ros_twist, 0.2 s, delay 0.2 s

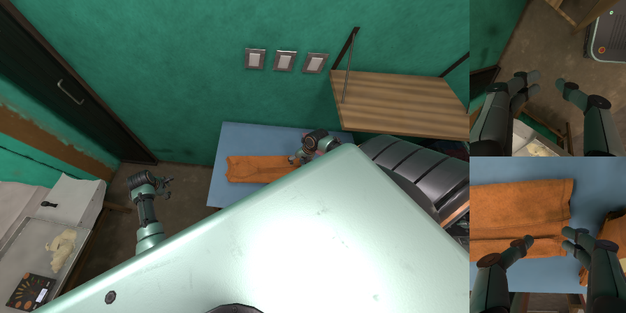R 282 -508 82, 0 -1 -100, -47 -88 1, 41, tips 0 -30 145, 12 28 147, -12 29 146. L 476 162 70, 14 -9 -99, -99 1 -14, 21, tips 0 20 145, 12 -19 147, -12 -19 147. Base. Head -28 62. Camera 109 -32 868, 41 -22 -88, -47 -88 0

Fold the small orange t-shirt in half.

right_twist: {linear: {x: -0.034, y: -0.049, z: -0.065}, angular: {x: 0.00, y: 0.00, z: 0.00}}
right_gripper: {position: 0.041}
right_thumb: {thumb_x: 0.000, thumb_y: 0.000, thumb_z: 0.000}
right_index: {index_x: 0.000, index_y: 0.000, index_z: 0.000}
right_middle: {middle_x: 0.000, middle_y: 0.000, middle_z: 0.000}
left_twist: {linear: {x: 0.000, y: 0.000, z: 0.000}, angular: {x: 0.00, y: 0.00, z: 0.00}}
left_gripper: {position: 0.021}
left_thumb: {thumb_x: 0.000, thumb_y: 0.000, thumb_z: 0.000}
left_index: {index_x: 0.000, index_y: 0.000, index_z: 0.000}
left_middle: {middle_x: 0.000, middle_y: 0.000, middle_z: 0.000}
cmd_vel: {linear: {x: 0.000, y: 0.000}, angular: {z: 0.00}}
head: {pan: 0.00, tilt: 0.00}
